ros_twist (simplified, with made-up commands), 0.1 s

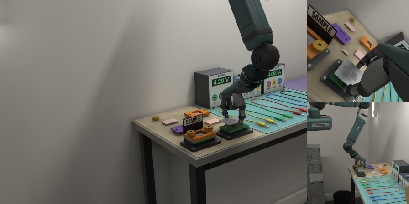R 382 -3 51, -1 0 -100, 100 -5 -1, 31, tips 16 13 125, 15 76 125, 6 44 67. Camera -325 759 430, 80 -52 -29, -56 -82 -8

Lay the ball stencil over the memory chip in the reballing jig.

twist: {linear: {x: 0.000, y: 0.000, z: 0.000}, angular: {x: 0.00, y: 0.00, z: 0.00}}
gripper: {position: 0.017}
thumb: {thumb_x: 0.000, thumb_y: 0.000, thumb_z: 0.000}
index: {index_x: 0.000, index_y: 0.000, index_z: 0.000}
middle: {middle_x: 0.000, middle_y: 0.000, middle_z: 0.000}
